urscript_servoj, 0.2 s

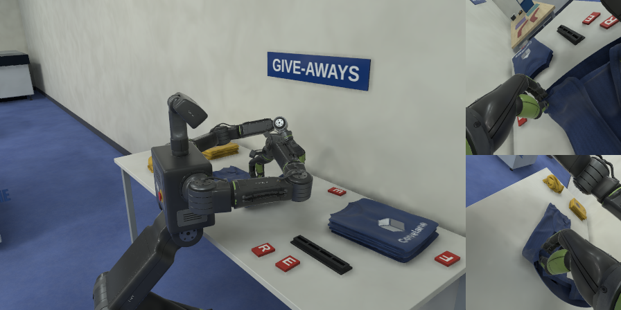R joints 89 11 -79 94 103 -67 -24, 372 122 157, 1 1 -100, -26 97 0, 0, tips 17 45 121, 21 60 126, 5 59 125, -13 54 122, -27 55 109. L joints 89 39 -77 69 111 -75 -46, 575 171 157, -1 -1 -100, -26 96 -1, 0, tips 16 -45 122, 22 -61 126, 5 -57 125, -13 -51 122, -28 -53 109. Torso joints 339. Base. Camera -229 -1288 828, 31 89 -34, 94 -34 -3
servoj([1.5537, 0.1920, -1.3711, 1.6461, 1.8060, -1.1609, -0.4121]) # right
rq_move(255) # right
set_thumb([0.017, 0.045, 0.121]) # right
set_index([0.021, 0.060, 0.126]) # right
set_middle([0.005, 0.059, 0.125]) # right
set_ring([-0.013, 0.054, 0.122]) # right
set_little([-0.027, 0.055, 0.109]) # right
servoj([1.5510, 0.6733, -1.3375, 1.2036, 1.9414, -1.3059, -0.7989]) # left
rq_move(255) # left
set_thumb([0.016, -0.045, 0.122]) # left
set_index([0.022, -0.061, 0.126]) # left
set_middle([0.005, -0.057, 0.125]) # left
set_ring([-0.013, -0.051, 0.122]) # left
set_little([-0.028, -0.053, 0.109]) # left
set_torso([0.339])
set_base([0.000, 0.000, 0.0000])

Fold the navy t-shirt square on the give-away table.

servoj([1.5834, 0.1373, -1.3594, 1.6101, 1.8116, -1.1684, -0.3826]) # right
set_thumb([0.021, 0.079, 0.099]) # right
set_index([0.019, 0.033, 0.113]) # right
set_middle([0.005, 0.047, 0.120]) # right
set_ring([-0.013, 0.053, 0.121]) # right
servoj([1.5808, 0.7109, -1.3410, 1.2067, 1.9685, -1.3432, -0.8156]) # left
set_thumb([0.022, -0.081, 0.099]) # left
set_index([0.019, -0.033, 0.113]) # left
set_middle([0.005, -0.043, 0.119]) # left
set_little([-0.027, -0.053, 0.109]) # left
set_base([0.000, 0.000, -0.0001])
